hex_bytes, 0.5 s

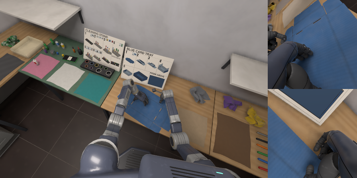R 288 986 474, -8 98 -19, 38 20 90, 21, tips 16 22 106, 17 72 107, 6 44 74, -10 40 66, -22 39 60. L 100 987 442, 2 100 0, -92 1 39, 91, tips 15 6 124, 21 -99 125, 4 -100 125, -12 -100 121, -28 -100 104. Base. Camera 1004, 4 86 50, 100 -5 0

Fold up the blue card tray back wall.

8658667E292681583CC848008008008008008008008008008008008008008008007FB7FC83180080080012680680180D80080080080080180C800800800800800800800800800
